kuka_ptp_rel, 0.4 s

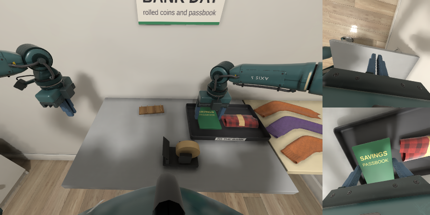R joints 96 33 -112 84 -82 73 -132, 521 -183 832, -1 0 -100, 0 -100 0, 87. L joints 109 64 -114 99 -82 82 -59, 458 356 902, 0 -1 -100, 100 -1 0, 6. Torso joints 333. Base. Camera 112 4 1266, 72 3 -69, 4 -100 0

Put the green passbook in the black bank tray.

R: PTP_REL {A1 -3.41, A2 -0.98, A3 -0.77, A4 -1.87, A5 -2.01, A6 -2.97, A7 -0.14}
R: GRIP(100.9)
L: PTP_REL {A1 -0.09, A2 -0.07, A3 -0.02, A4 -0.18, A5 0.04, A6 -0.07, A7 -0.11}
L: GRIP(7.9)
